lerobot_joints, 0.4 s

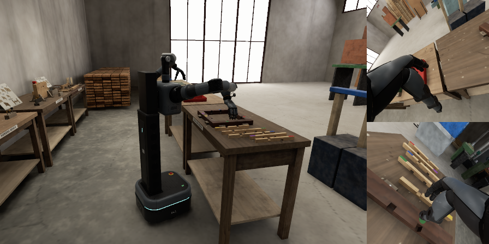R joints 88 96 -88 113 -102 107 -47, 436 -383 85, 0 0 -100, -20 -98 0, 42, tips 17 18 124, 26 76 125, 6 76 125, -15 76 121. L joints -6 85 50 121 92 -98 26, 427 430 303, 0 0 -100, -100 0 0, 96, tips 17 13 122, 29 -106 123, 6 -107 125, -18 -107 121. Torso joints 564. Base. Camera -716 -1588 542, 48 82 -30, 86 -51 0
{"right_j1.pos": 87.9, "right_j2.pos": 95.7, "right_j3.pos": -88.1, "right_j4.pos": 113.2, "right_j5.pos": -102.4, "right_j6.pos": 106.6, "right_j7.pos": -46.7, "right_grip.pos": 44, "right_thumb_x.pos": 17.0, "right_thumb_y.pos": 17.6, "right_thumb_z.pos": 123.6, "right_index_x.pos": 26.2, "right_index_y.pos": 76.3, "right_index_z.pos": 124.7, "right_middle_x.pos": 5.6, "right_middle_y.pos": 76.2, "right_middle_z.pos": 124.8, "right_ring_x.pos": -15.2, "right_ring_y.pos": 76.4, "right_ring_z.pos": 121.0, "left_j1.pos": -6.0, "left_j2.pos": 84.7, "left_j3.pos": 50.4, "left_j4.pos": 121.1, "left_j5.pos": 91.6, "left_j6.pos": -98.0, "left_j7.pos": 26.1, "left_grip.pos": 100, "left_thumb_x.pos": 16.9, "left_thumb_y.pos": 12.7, "left_thumb_z.pos": 121.9, "left_index_x.pos": 29.1, "left_index_y.pos": -106.0, "left_index_z.pos": 123.5, "left_middle_x.pos": 5.6, "left_middle_y.pos": -106.9, "left_middle_z.pos": 124.6, "left_ring_x.pos": -18.0, "left_ring_y.pos": -107.0, "left_ring_z.pos": 121.0, "t1.pos": 564.0, "forward.pos": 0.0, "left.pos": 0.0, "turn_left.pos": 0.0}

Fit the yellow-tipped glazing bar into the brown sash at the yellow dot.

{"right_j1.pos": 84.0, "right_j2.pos": 105.1, "right_j3.pos": -89.5, "right_j4.pos": 116.0, "right_j5.pos": -106.2, "right_j6.pos": 100.1, "right_j7.pos": -52.6, "right_grip.pos": 45, "right_thumb_x.pos": 17.0, "right_thumb_y.pos": 17.2, "right_thumb_z.pos": 123.6, "right_index_x.pos": 26.0, "right_index_y.pos": 76.9, "right_index_z.pos": 124.7, "right_middle_x.pos": 5.6, "right_middle_y.pos": 77.1, "right_middle_z.pos": 124.8, "right_ring_x.pos": -15.0, "right_ring_y.pos": 76.5, "right_ring_z.pos": 120.9, "left_j1.pos": -6.0, "left_j2.pos": 84.6, "left_j3.pos": 50.6, "left_j4.pos": 121.1, "left_j5.pos": 91.6, "left_j6.pos": -98.1, "left_j7.pos": 26.0, "left_grip.pos": 100, "left_thumb_x.pos": 16.9, "left_thumb_y.pos": 12.7, "left_thumb_z.pos": 121.9, "left_index_x.pos": 29.1, "left_index_y.pos": -106.0, "left_index_z.pos": 123.5, "left_middle_x.pos": 5.6, "left_middle_y.pos": -106.9, "left_middle_z.pos": 124.6, "left_ring_x.pos": -18.0, "left_ring_y.pos": -107.0, "left_ring_z.pos": 121.0, "t1.pos": 564.0, "forward.pos": 0.0, "left.pos": 0.0, "turn_left.pos": 0.0}
